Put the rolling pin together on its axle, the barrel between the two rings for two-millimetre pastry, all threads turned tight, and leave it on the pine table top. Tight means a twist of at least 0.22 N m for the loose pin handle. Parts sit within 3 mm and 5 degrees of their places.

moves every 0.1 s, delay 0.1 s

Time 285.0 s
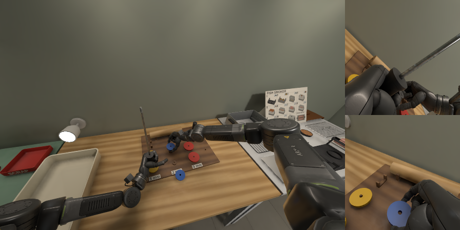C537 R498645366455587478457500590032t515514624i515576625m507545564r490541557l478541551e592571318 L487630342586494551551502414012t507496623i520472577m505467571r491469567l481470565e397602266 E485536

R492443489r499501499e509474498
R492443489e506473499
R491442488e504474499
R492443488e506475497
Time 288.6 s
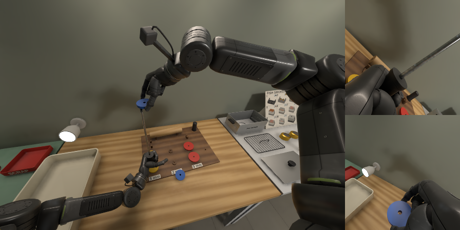C537 R476550335455587479456500590032t515514624i515576625m507545563r490543556l478542551e587525315 L487629342586494551551502414012t507496623i520472577m505467571r491469567l481470565e397602266 E485536

R496501497 L500498499
R499502498
R500504499
R500504499
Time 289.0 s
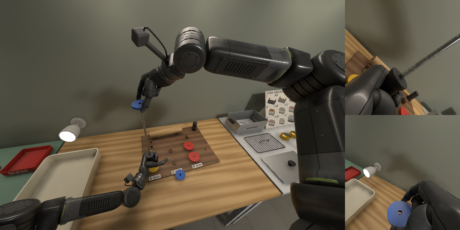C537 R474550334455587479456499590032t515514624i515576625m507545563r490543556l478542551e584523316 L487629342586494551551502414012t507496623i520472577m505467571r491469567l481470565e397602266 E485536

R500504499
R500503499
hold
hold
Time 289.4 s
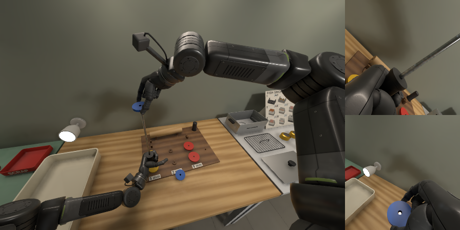C537 R474552334455587479456499590032t515514624i515576625m507545563r490543556l478542551e584524316 L487629342586494551551502414012t507496623i520472577m505467571r491469567l481470565e397602266 E485536

hold
R500510498
R500522499
R500535499
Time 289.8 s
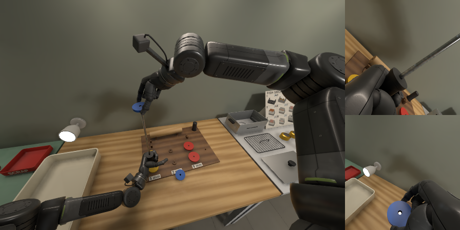C537 R474554334455587479456499590032t515514624i515576625m507545563r490543556l478542551e585525316 L487629342586494551551502414012t507496623i520472577m505467571r491469567l481470565e397602266 E485536

R500542499e503517506
R500547498e503518506
R501548499e502519506
R501548499e501523507
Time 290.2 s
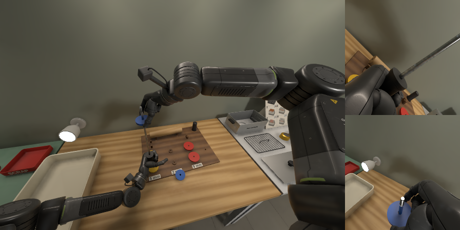C537 R474570334455587479456499590032t515514624i515576625m507545563r490543556l478542551e585531318 L486629342586494551551502414012t507496623i520472577m505467571r491469567l481470565e397602266 E485536

R500548499e500523507
R500549499
R500549499
R500549499
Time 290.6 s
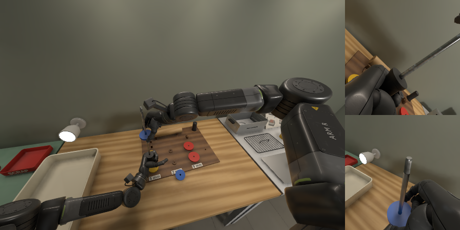C537 R474589334455587479456499590032t515514624i515576625m507545563r490543556l478542551e585540321 L487629342586494551551502414012t507496623i520472577m505467571r491469567l481470565e397602266 E485536

R500548499e496530506
R500544499e496527504
R500538499e496524503
R500530499e497520502
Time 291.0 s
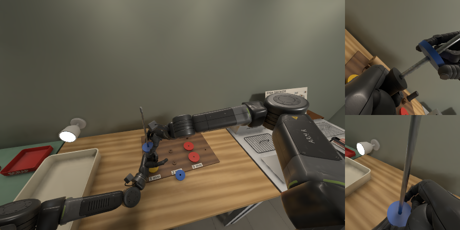C536 R474608334455587479456499590032t515514624i515576625m507545563r490543556l478542551e584552323 L486629342586494551551502414012t507496623i520472577m505467571r491469567l481470565e397602266 E485536

R499520499
R500513499
R500510499
R500505500
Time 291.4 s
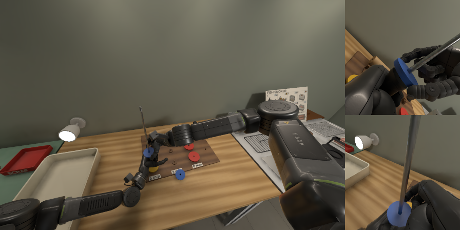C537 R474618334455587479456499590032t515514624i515576625m507545563r490543556l478542551e583558324 L487629342586494551551502414012t507496623i520472577m505467571r491469567l481470565e397601266 E485536

R500501499
hold
Rt502518498
hold
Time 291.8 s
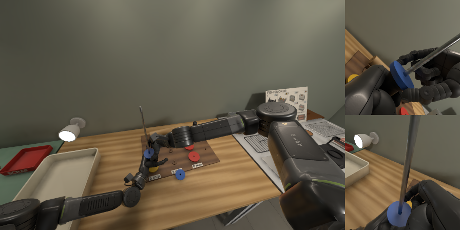C537 R474619334455587479456499590032t515514624i515576625m507545563r490543556l478542551e583559324 L487629342586494551551502414012t507496623i520472577m505467571r491469567l481470565e397602266 E485536

Rt501509499i501491499
Rt499500500i500501500
Rt499499500
Rt499499500i500502500
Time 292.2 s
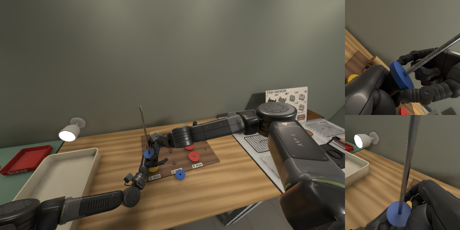C537 R474619334455587479456499590033t516513624i515577625m507545563r490543556l478542551e583559324 L487629342586494551551502414012t507496623i520472577m505467571r491469567l481470565e397602266 E485536

Rt500498500i500502500
Rt500498500i500502500
Rt500492500i500509500m500499504r500500503l500499503
Ri500510500m500498507r500499504
Rt500495500m500498507r500498507l501498506
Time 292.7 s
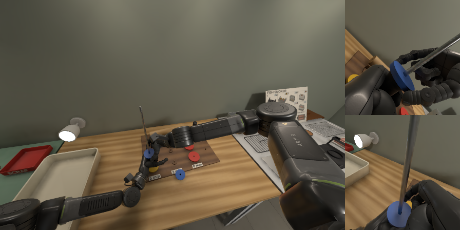C537 R474619334455587479456499590039t515509625i515581625m507545564r490542556l478542551e583559324 L487629342586494551551502414012t507496623i520472577m505467571r491469567l481470565e397602266 E485536

Rm500500506l501499504
R503493501m500500504r500500504l500500503
R509482503m500500503r500500502l500500502
R519474509502501499500r500500502
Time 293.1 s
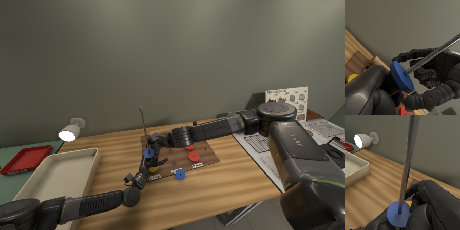C537 R474618334455587479456499590047t515504625i515589625m507544572r490541563l478540557e584559323 L487629342586494551551502414012t507496623i520472577m505467571r491469567l481470565e397602266 E485536

R530474516504503497500e525478488
R539481523507504495500m500500501r500500502l501500501e526480485
R543491529509506492500e525486485
R539501536511506491500e518493489
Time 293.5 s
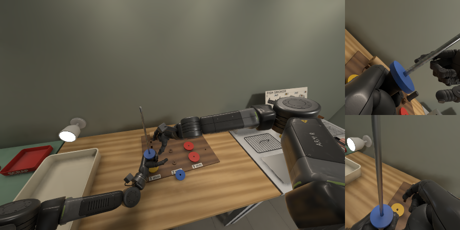C536 R484611341457589485459496591047t515504625i515589625m507543574r490541565l478540558e592552319 L487629342586494551551502414012t507496623i520472577m505467571r491469567l481470565e397602266 E485536

R529507544511507490500l500499501
R514509550511506491500
R502514552509506492500
R495516553509505493500e472506516
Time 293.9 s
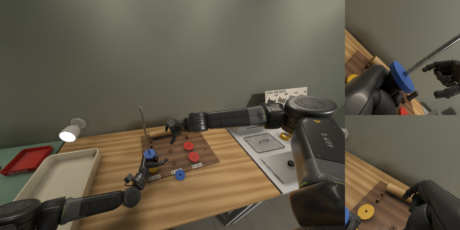C536 R496613359468595501466487593047t515504625i515589625m507543574r490541566l478539559e595551318 L486629342586494551551502414012t507496623i520472577m505467571r491469567l481470565e397602266 E485536

R492516553509505493500
R491517552509505493500
R491517552509506493500
R492522547508505494500e462516513
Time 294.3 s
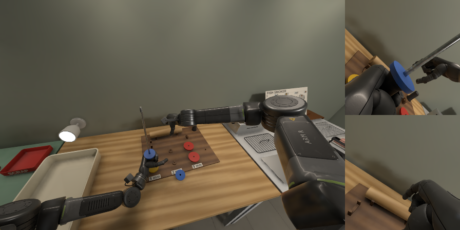C537 R495619380478597514471480593047t515504625i515589625m507543574r490541566l478539560e584554323 L487629342586494551551502414012t507496623i520472577m505467571r491469567l481470565e397602266 E485536

R492528537506503496500e468520509
R494530525e475521506
R496528515e481521504
R497518508e489513501
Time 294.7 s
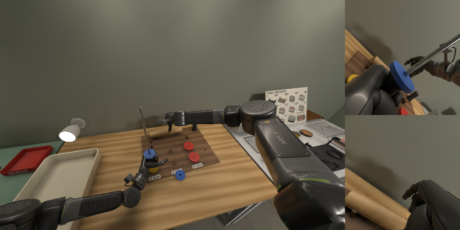C537 R493630396485596522473475593047t515504625i515589625m507543574r490541566l478539560e571561327 L487629342586494551551502414012t507496623i520472577m505467571r491469567l481470565e397602266 E485536

hold
hold
hold
hold
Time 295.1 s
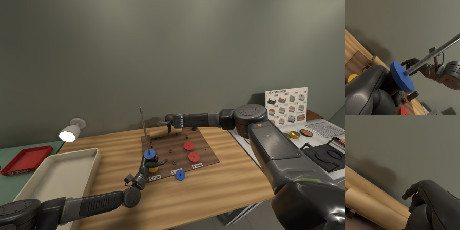C537 R492635399484596522473474593047t515504625i515589625m507543574r490541566l478539560e569564327 L487629342586494551551502414012t507496623i520472577m505467571r491469567l481470565e397602266 E485536

R500499499t500498500i501503500m499500504r500499501
Rt500493500i503508500m499503520r500496511l501499504
Rt500488499i505513499m498525542r499511540l501501526
Rt500487499i505513499m498549544r497539553l497524546
Rt500490499m499558529r498566541l492560539
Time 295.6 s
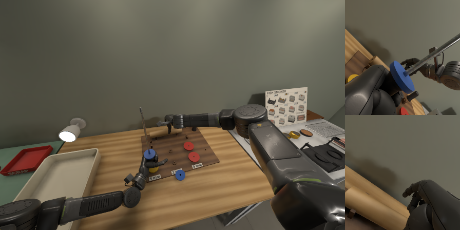C537 R492635399484596522474474593060t515498625i518597625m505547597r490537581l480537567e568564327 L487630342586494551551502414012t507496623i520472577m505467571r491469567l481470565e397602266 E485536

Rm500534511r499550518l492562517
Rm500519501r500527501l497538498
Rm500507499r500512498l500515494
Rm500506499l500506497
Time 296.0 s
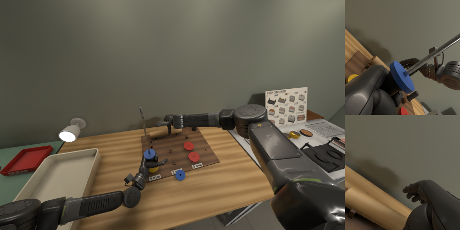C537 R492635399484596522474474593096t515488623i521606624m504601626r488599623l472598606e568564327 L487629342586494551551502414012t507496623i520472577m505467571r491469567l481470565e397602266 E485536

hold
Rl500502499
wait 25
R500500499t500502501m500499500
R499505501t500512502i500494501m500494500r500494500l500496502
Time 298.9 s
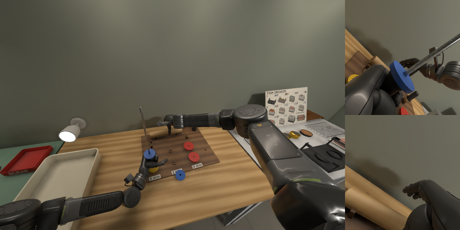C537 R492635399484596522474474593096t515488623i521606624m504606626r487606622l472604602e568564327 L487629342586494551551502414012t507496623i520472577m505467571r491469567l481470565e397602266 E485536

R498512503t500516502i500489501m500488500r500489500l500492504
R497517505i500488501m500489500r500489500l500492504
R496518505t500503500i500490500m500489500r500489500
R496517504t500502500i500496500m500495500r500496500l501494503
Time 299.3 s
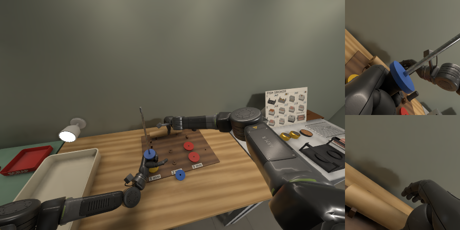C537 R491640400484596522474475593076t515503625i521594626m504595625r487595622l472597606e566567327 L487630342586494551551502414012t507496623i520472577m505467571r491469567l481470565e397602266 E485536

R497514503501500500500t500499500i500501500m500501500r500496500
R498511503t500508500i500498500m500499500
R498509502t500499500i500498500m500498500
R498508501t500504500m500498500e492504500
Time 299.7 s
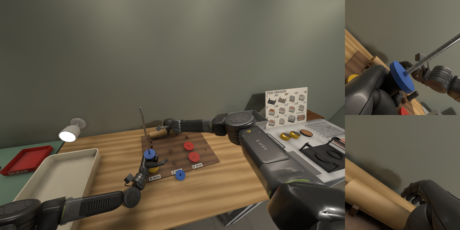C537 R490646402485596522473474593070t515506625i521590626m504592626r487590622l473592608e563572327 L487629342586494551551502414012t507496623i520472577m505467571r491469567l481470565e397602266 E485536

R499508501t501516499i500491500m500494499
R499508501t500501500i500499500m500499500
R499508501t500495499i500502500
R499507501
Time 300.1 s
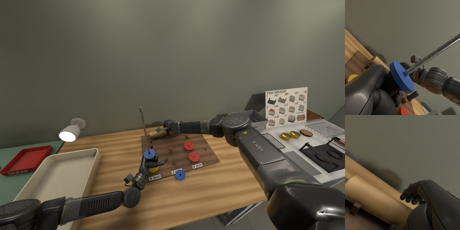C537 R489650403484596523473474593059t515512625i521586626m504588625r487590622l473591608e560574327 L487629342586494551551502414012t507496623i520472577m505467571r491469567l481470565e397602266 E485536

R499505501
hold
R500500499
hold
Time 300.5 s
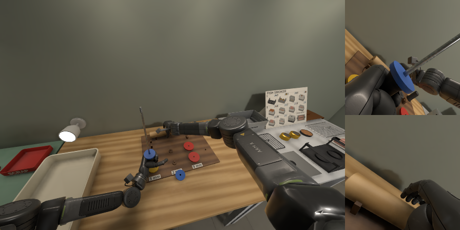C537 R489652404484596523473474593070t515504624i521589626m504589626r487590622l473591608e558576327 L487629342586494551551502414012t507496623i520472577m505467571r491469567l481470565e397602266 E485536

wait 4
R501499499
hold
hold
hold
Rt500507500i500496500m500494500r500495500l500493501
Rt500513500i500490500m500489500r500490500l500487501
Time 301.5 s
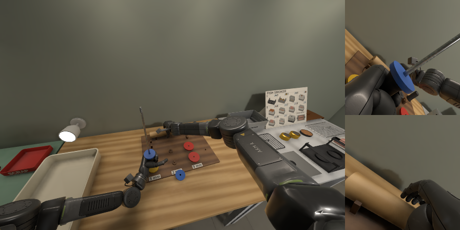C537 R489652404484596523474474593070t515504624i521589626m504589626r487590622l473591608e559576327 L487629342586494551551502414012t507496623i520472577m505467571r491469567l481470565e397602266 E485536

Rt500513500i500489500m500488500r500489500l500487500
Rt500511500i500489500m500488500r500488500l500490500
Rt500510500i500488500m500487500r500488500l500489500
Rt500497500m500500499r500487500l500488500
